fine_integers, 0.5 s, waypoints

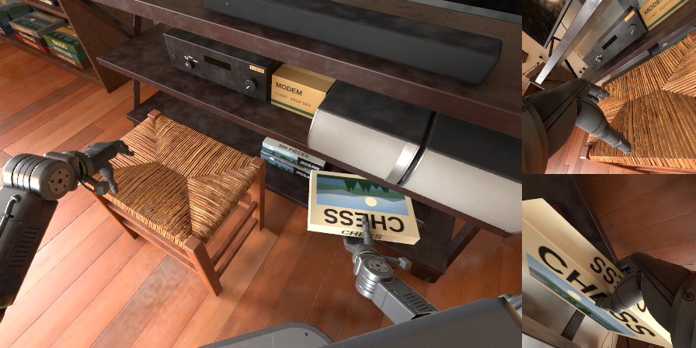R 403 -386 177, 93 -37 6, 4 -4 -100, 34, tips 12 15 105, 17 62 105, 3 62 105, -10 62 102, -24 61 91. L 584 207 385, 21 -9 -97, -90 36 -23, 81, tips 13 11 103, 18 -85 105, 3 -90 105, -11 -90 102, -24 -88 86. Camera 124 -18 886, 59 -14 -80, -24 -97 0
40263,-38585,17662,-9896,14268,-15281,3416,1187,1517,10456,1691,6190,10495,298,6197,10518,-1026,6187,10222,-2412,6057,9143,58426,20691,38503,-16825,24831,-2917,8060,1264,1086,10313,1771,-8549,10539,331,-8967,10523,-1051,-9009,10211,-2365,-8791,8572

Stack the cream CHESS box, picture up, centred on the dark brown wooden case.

46271,-45044,16387,-7141,17015,-18106,1926,1094,4746,9268,1686,4394,10015,329,5129,10229,-991,5716,10096,-2311,5758,9143,58417,20724,38502,-16827,24833,-2932,8060,1243,1047,10345,1871,-8894,10421,336,-8957,10524,-1051,-9009,10211,-2365,-8791,8572
